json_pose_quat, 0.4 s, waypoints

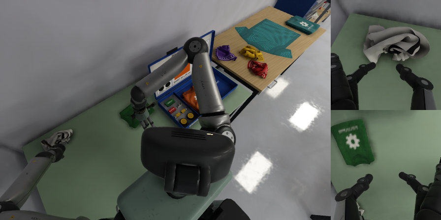R 453 -120 240, 8 0 -100, -100 -1 -8, 59, tips 0 -39 145, 23 103 129, 0 37 147, -23 100 131. L 719 385 66, 62 13 -77, 16 -99 -3, 45, tips 0 32 145, 23 -101 131, 0 -31 147, -23 -102 130. Base. Camera 54 59 1053, 38 -36 -85, -65 -76 3
{"right": {"position": [0.453, -0.120, 0.240], "rotation": [0.026, -0.709, 0.704, -0.029], "gripper": 0.059, "thumb": [0.000, -0.039, 0.145], "index": [0.023, 0.103, 0.129], "middle": [0.000, 0.037, 0.147], "ring": [-0.023, 0.100, 0.131]}, "left": {"position": [0.719, 0.385, 0.066], "rotation": [0.042, -0.939, -0.073, -0.334], "gripper": 0.045, "thumb": [0.000, 0.032, 0.145], "index": [0.023, -0.101, 0.131], "middle": [0.000, -0.031, 0.147], "ring": [-0.023, -0.102, 0.130]}, "base": [0.000, 0.000, 0.000]}

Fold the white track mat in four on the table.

{"right": {"ring": [-0.023, 0.104, 0.128]}, "left": {"position": [0.728, 0.419, 0.052], "rotation": [0.056, -0.932, -0.152, -0.324], "gripper": 0.048, "thumb": [0.000, 0.034, 0.145], "index": [0.023, -0.103, 0.129], "ring": [-0.023, -0.103, 0.129]}}
